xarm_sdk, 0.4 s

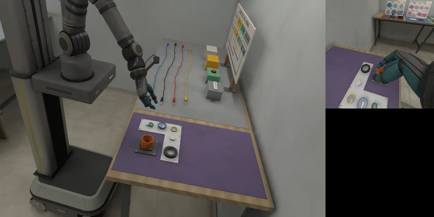R 465 -144 177, 62 13 -77, -1 -98 -18, 10, tips 13 23 104, 13 56 105, 5 37 62. Base. Camera 603 -883 701, -11 80 -58, 97 23 13
arm.set_servo_cartesian([465.1, -144.2, 177.3, -167.0, -37.7, -8.8])
arm.set_gripper_position(109)
arm.move_thumb(12.6, 23.1, 104.2)
arm.move_index(13.2, 55.6, 105.3)
arm.move_middle(5.3, 36.6, 62.1)
base.move(0.0, 0.0, 0.0)

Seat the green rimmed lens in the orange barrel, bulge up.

arm.set_servo_cartesian([445.1, -75.1, 124.5, -178.5, -22.8, 3.6])
arm.set_gripper_position(108)
arm.move_thumb(12.4, 23.0, 104.2)
arm.move_index(13.0, 55.9, 105.4)
arm.move_middle(4.7, 36.5, 62.2)
